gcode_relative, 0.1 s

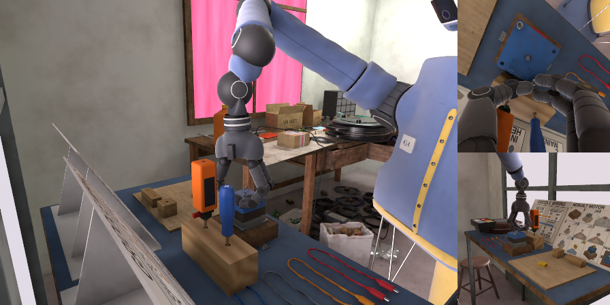R 612 51 110, -7 3 -100, -88 47 7, 0, tips 0 -13 158, 15 11 160, -15 9 159. Base. Camera 686 665 401, -6 -96 -26, -100 7 0

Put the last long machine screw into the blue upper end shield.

M100 (thumb) 0.0 -1.0 0.1
M100 (index) 0.0 1.9 0.8
